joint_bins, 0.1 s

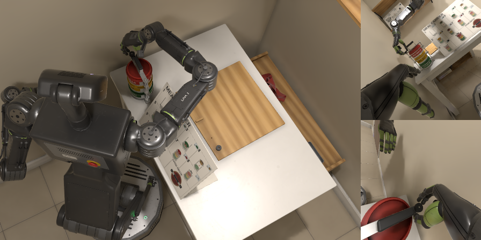R joints 86 25 -95 84 107 -50 -33, 500 7 227, 0 0 -100, 11 99 0, 32, tips 15 24 124, 24 70 126, 6 70 125, -10 41 62, -21 39 57. L joints -34 12 38 132 86 -85 -66, 233 252 144, 21 -31 -93, -55 75 -37, 96, tips 15 12 123, 21 -106 124, 4 -106 125, -13 -107 122, -28 -104 102. Torso joints 473. Base. Camera -356 -372 1650, 39 6 -92, 24 -97 4

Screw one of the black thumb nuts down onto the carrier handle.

124 116 137 105 140 99 83 84 128 128 128 128 128 128 128 128 128 128 128 129 128 128 128 128 128 128 128 128 128 128 255 128 128 128 128 128 128 128 128 128 128 128 128 128 128 128 128 128 128 128
